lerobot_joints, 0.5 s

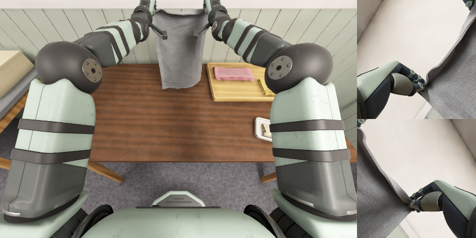R joints 124 2 21 50 2 24 -26, 819 -116 435, 88 1 -47, 46 16 87, 0, tips 13 35 106, 19 47 107, 1 42 105, -10 38 102. L joints 126 -4 12 50 3 24 -15, 817 105 434, 88 0 -47, -46 16 -87, 0, tips 13 -32 105, 19 -42 106, 4 -43 106, -10 -38 102. Torso joints 701. Base. Head 0 55. Camera 129 0 623, 57 0 -82, 0 -100 0
{"right_j1.pos": 124.2, "right_j2.pos": 1.5, "right_j3.pos": 20.9, "right_j4.pos": 49.8, "right_j5.pos": 2.0, "right_j6.pos": 23.6, "right_j7.pos": -25.8, "right_grip.pos": 0, "right_thumb_x.pos": 13.3, "right_thumb_y.pos": 34.9, "right_thumb_z.pos": 105.5, "right_index_x.pos": 19.1, "right_index_y.pos": 46.6, "right_index_z.pos": 106.8, "right_middle_x.pos": 1.2, "right_middle_y.pos": 42.4, "right_middle_z.pos": 105.1, "right_ring_x.pos": -10.2, "right_ring_y.pos": 38.0, "right_ring_z.pos": 102.0, "left_j1.pos": 125.5, "left_j2.pos": -3.8, "left_j3.pos": 12.3, "left_j4.pos": 50.2, "left_j5.pos": 3.5, "left_j6.pos": 23.9, "left_j7.pos": -15.2, "left_grip.pos": 0, "left_thumb_x.pos": 12.9, "left_thumb_y.pos": -32.3, "left_thumb_z.pos": 104.7, "left_index_x.pos": 18.7, "left_index_y.pos": -42.5, "left_index_z.pos": 105.6, "left_middle_x.pos": 3.8, "left_middle_y.pos": -42.9, "left_middle_z.pos": 105.6, "left_ring_x.pos": -10.3, "left_ring_y.pos": -38.5, "left_ring_z.pos": 102.4, "t1.pos": 701.4, "forward.pos": 0.0, "left.pos": 0.0, "turn_left.pos": 0.0, "pan.pos": 0.0, "tilt.pos": 55.1}

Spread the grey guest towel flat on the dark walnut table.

{"right_j1.pos": 128.6, "right_j2.pos": 3.2, "right_j3.pos": 21.2, "right_j4.pos": 60.5, "right_j5.pos": 3.2, "right_j6.pos": 27.3, "right_j7.pos": -25.2, "right_grip.pos": 0, "right_thumb_x.pos": 17.4, "right_thumb_y.pos": 72.4, "right_thumb_z.pos": 83.2, "right_index_x.pos": 14.9, "right_index_y.pos": 21.2, "right_index_z.pos": 94.5, "right_middle_x.pos": 3.9, "right_middle_y.pos": 32.5, "right_middle_z.pos": 99.0, "right_ring_x.pos": -10.1, "right_ring_y.pos": 37.9, "right_ring_z.pos": 102.0, "left_j1.pos": 130.2, "left_j2.pos": -2.9, "left_j3.pos": 13.0, "left_j4.pos": 60.7, "left_j5.pos": 4.4, "left_j6.pos": 26.8, "left_j7.pos": -14.4, "left_grip.pos": 0, "left_thumb_x.pos": 17.6, "left_thumb_y.pos": -67.4, "left_thumb_z.pos": 84.4, "left_index_x.pos": 14.5, "left_index_y.pos": -20.2, "left_index_z.pos": 93.3, "left_middle_x.pos": 4.2, "left_middle_y.pos": -32.4, "left_middle_z.pos": 99.5, "left_ring_x.pos": -10.3, "left_ring_y.pos": -39.1, "left_ring_z.pos": 102.4, "t1.pos": 701.4, "forward.pos": 0.1, "left.pos": 0.2, "turn_left.pos": 0.0, "pan.pos": 0.0, "tilt.pos": 55.1}
